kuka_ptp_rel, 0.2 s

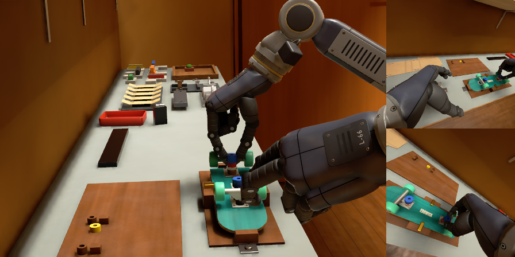R joints -50 26 55 108 -14 -86 -16, 497 -161 62, -1 0 -100, 100 4 -1, 5, tips 16 32 124, 16 60 125, 6 45 63, -10 42 57, -22 41 52. L joints -97 4 122 126 43 -90 11, 407 152 120, 10 -70 -70, -99 -14 0, 91, tips 15 6 124, 24 -100 125, 6 -101 125, -10 -40 66, -21 -39 59. Torso joints 559. Base. Camera 459 704 331, 11 -96 -26, -99 -11 -3

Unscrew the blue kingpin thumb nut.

R: PTP_REL {A1 10.72, A2 3.36, A3 -2.26, A4 -4.22, A5 13.63, A6 -8.86, A7 -25.93}
R: GRIP(0.0)
L: PTP_REL {A1 -0.02, A2 -0.22, A3 -0.09, A4 0.06, A5 0.09, A6 0.00, A7 0.26}
L: GRIP(91.4)
